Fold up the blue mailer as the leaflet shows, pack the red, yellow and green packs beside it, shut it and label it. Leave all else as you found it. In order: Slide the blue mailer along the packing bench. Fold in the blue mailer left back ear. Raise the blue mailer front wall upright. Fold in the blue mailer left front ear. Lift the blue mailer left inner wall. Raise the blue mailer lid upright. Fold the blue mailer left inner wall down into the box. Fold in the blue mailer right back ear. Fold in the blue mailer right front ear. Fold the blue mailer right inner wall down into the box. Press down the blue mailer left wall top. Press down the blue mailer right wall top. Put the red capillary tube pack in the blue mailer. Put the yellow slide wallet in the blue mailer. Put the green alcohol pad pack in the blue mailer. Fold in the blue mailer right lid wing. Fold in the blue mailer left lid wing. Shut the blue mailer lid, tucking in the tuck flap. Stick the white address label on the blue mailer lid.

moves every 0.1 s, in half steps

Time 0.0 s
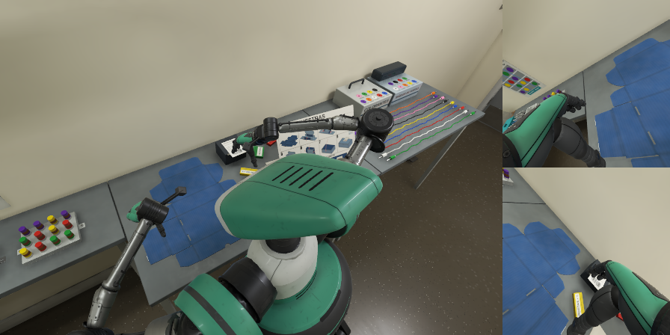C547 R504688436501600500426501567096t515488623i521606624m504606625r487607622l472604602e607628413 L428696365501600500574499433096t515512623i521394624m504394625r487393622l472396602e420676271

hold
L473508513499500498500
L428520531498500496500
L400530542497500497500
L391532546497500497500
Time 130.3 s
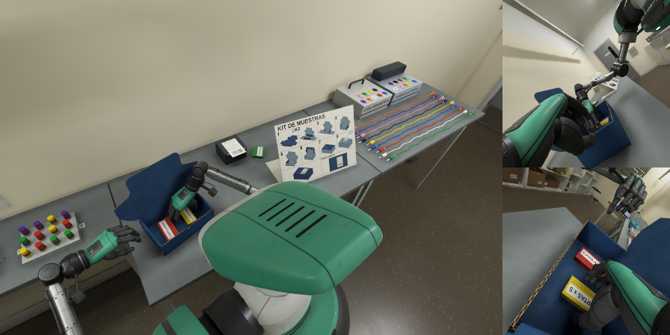C547 R446733396499600500425499433065t515506624i520585625m504587625r487582622l472597606e539700390 L414707350549574546446567449026t515474624i521433625m504433625r487432622l473430609e427702256

Rt500505500i500497500m500499500l500495502
Rt501511500i500490500m500495500l500491502
Rt501516499i500488500m500494500l500492501
Rt501516499i500489500
Rt501513499i500491500m500496500
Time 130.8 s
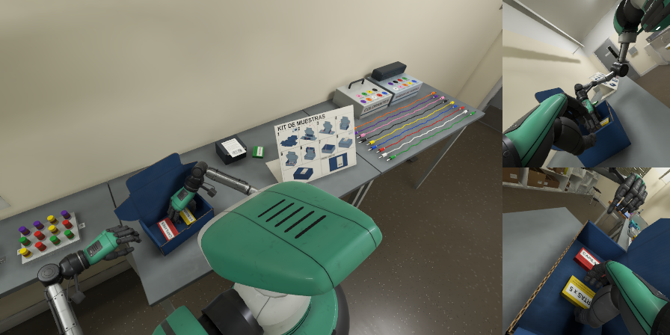C547 R445733396499600500426500433048t515518624i520581625m504582624r487582622l473584609e538700389 L414707350549574546446567449026t515474624i521433625m504433625r487432622l473430609e427702256

Rt500505499i501495500
Rt500498500i501498500
Rt499495501m500500501
R503506503t499488501i500504501m500502501
R503498503t499487501i500505501
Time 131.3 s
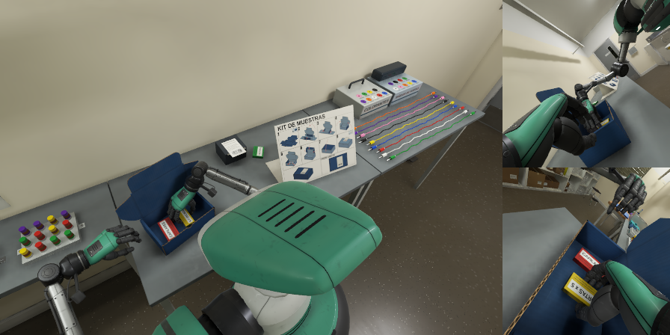C547 R446733396499600500425499433045t515520624i521579625m504580625r487582622l473585609e539700389 L414707350549574546446567449026t515474624i521433625m504433625r487432622l473430609e427702256

R503480501i500504501m500501501r500499500l500498500
R500436500t500492500i500508500m500506500r500504500l500504500
R501396502500502500500t500491500i500510500m500510500r500510500l500506500
R513386505500506500500t500487500i500514500m500515500r500515500l500509498
R529396511503514501500t500485500i500512500m500516500r500513500l500511496
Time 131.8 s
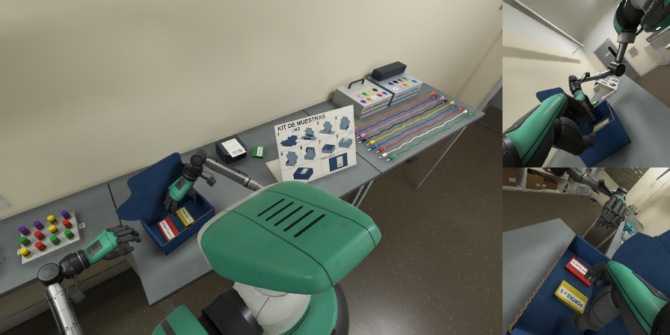C547 R447714397500600500424500435076t515501625i521593626m504592626r487592622l472591608e537696393 L414707350549574546446567449026t515474624i521433625m504433625r487432622l473430609e427702256

R561434527507532501500i500508500r500510500l500511495
R590476542511550499500i500505499r500507500
R602500554511558499500
R598506565512560501500
R588510576510562502500e597506490
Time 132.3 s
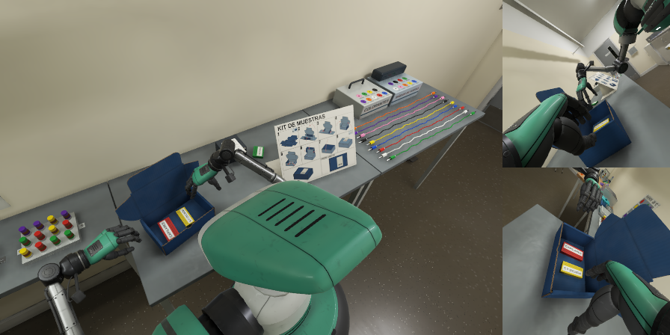C547 R469706409501600510404504474095t515491624i521600626m504603626r487604622l472602603e562697396 L414707350549574546446567449026t515474624i521433625m504433625r487432622l473430609e427702256

R577510586509562500500
R566508595509562500500
R558506601509560500500
R555506605506560499500
R555504605506560499500
